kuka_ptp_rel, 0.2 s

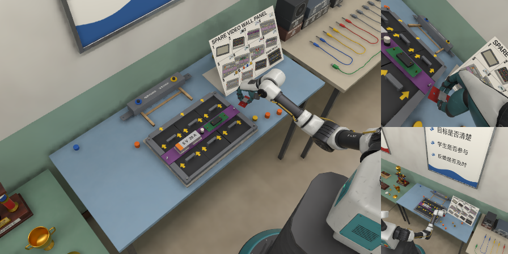R joints 27 24 80 22 -70 0, 572 -405 96, 0 0 -100, 100 -7 0, 20, tips 15 29 124, 24 64 126, 7 65 125, -10 41 57, -22 41 52. Torso joints 398. Base. Camera 202 589 1367, 32 -47 -82, -83 -56 -1

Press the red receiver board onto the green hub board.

PTP_REL {A1 2.21, A2 -6.74, A3 -1.32, A4 -8.82, A5 -0.68, A6 3.85}
GRIP(5.6)
SET_ring({ring_x -0.4, ring_y 1.2, ring_z -1.1})
SET_little({little_x -0.5, little_y 1.3, little_z -1.1})
